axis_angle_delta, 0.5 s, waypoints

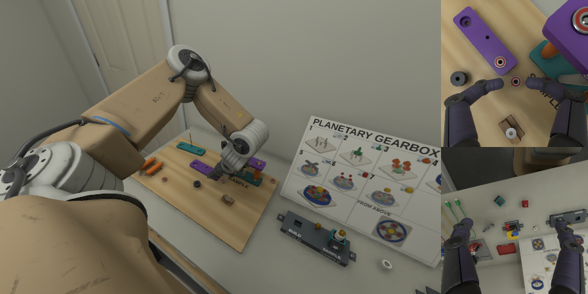R 337 -231 308, 0 0 -100, 0 100 0, 126, tips 0 -74 146, 0 74 147. L 391 397 42, 21 45 -87, 90 -44 -1, 30, tips 0 24 130, 0 -23 130. Base. Head 48 39. Camera 82 64 546, 52 58 -63, 75 -67 0

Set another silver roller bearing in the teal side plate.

right position: 0.0 0.0 0.0; rotation: -0.37 0.93 -0.01 0.1
left position: 0.1 0.1 -3.2; rotation: 0.00 -1.00 0.06 0.7; gripper: 3.0; thumb: 0.0 0.0 0.0; index: 0.0 0.0 0.0
base: 0.0 0.0 0.0
